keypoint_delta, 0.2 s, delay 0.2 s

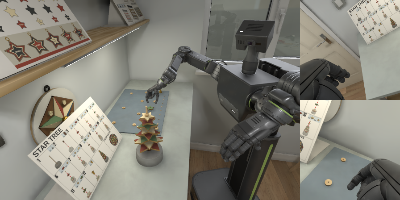R -14 553 953, -10 92 -38, -97 -1 24, 24, tips 12 14 104, 13 65 105, 5 37 62, -8 34 56, -18 33 50. L 223 359 345, 0 100 0, 99 0 15, 81, tips 13 10 103, 18 -89 104, 3 -90 105, -11 -90 102, -24 -88 86. Base. Camera 704, -2 49 87, 100 5 0

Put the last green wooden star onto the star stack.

R523554584472498494475499523t500500500i500500500m499501499r500500499l500500500 L500500500 B500500500
